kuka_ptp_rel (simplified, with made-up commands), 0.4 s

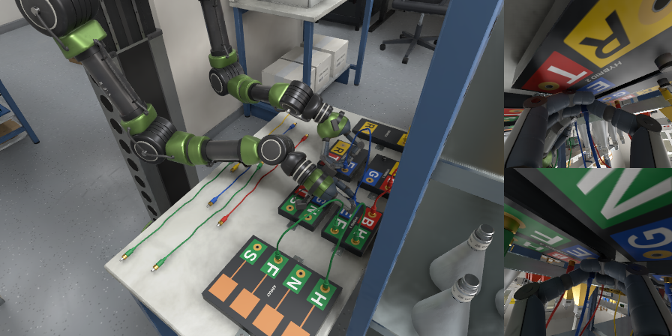R joints -20 13 89 143 39 88, 710 -9 38, 61 45 -65, -73 63 -25, 0, tips 0 -7 127, 12 -1 129, -12 17 131. L joints -13 1 107 149 47 78, 636 106 35, 60 -35 -72, 68 70 24, 0, tips 0 7 127, 12 -1 127, -12 -16 132. Torso joints 626. Base. Camera 878 -567 689, -48 55 -69, 79 61 -7

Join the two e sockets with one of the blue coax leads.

R: PTP_REL {A1 0.02, A2 0.03, A3 -0.06, A4 0.02, A5 -0.02, A6 -0.01}
R: GRIP(19.2)
R: SET_thumb({thumb_x 0.0, thumb_y -8.7, thumb_z 2.0})
R: SET_index({index_x 0.0, index_y 18.1, index_z 2.0})
R: SET_middle({middle_x 0.0, middle_y -0.7, middle_z -1.1})
L: PTP_REL {A1 0.00, A2 0.04, A3 -0.06, A4 0.01, A5 0.00, A6 -0.01}
L: GRIP(21.2)
L: SET_thumb({thumb_x 0.0, thumb_y 8.0, thumb_z 1.3})
L: SET_index({index_x 0.0, index_y -19.1, index_z 3.7})
L: SET_middle({middle_x 0.0, middle_y -1.1, middle_z -1.4})
